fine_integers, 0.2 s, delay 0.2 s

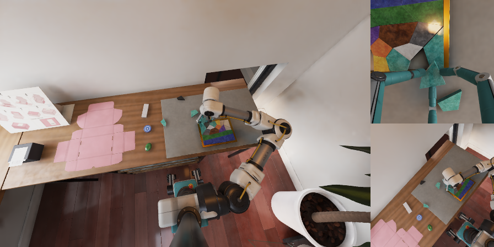R 527 -205 918, 1 1 -100, 53 85 1, 30, tips 0 -20 198, 18 11 199, -19 12 199. Base. Camera 177 -18 1725, 40 -6 -92, -17 -99 0
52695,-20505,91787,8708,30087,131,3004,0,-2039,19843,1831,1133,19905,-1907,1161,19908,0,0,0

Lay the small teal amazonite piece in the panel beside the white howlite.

50887,-23276,90454,10818,29494,123,1536,0,-639,19443,-169,-167,19105,92,-49,19163,2,-24,-2
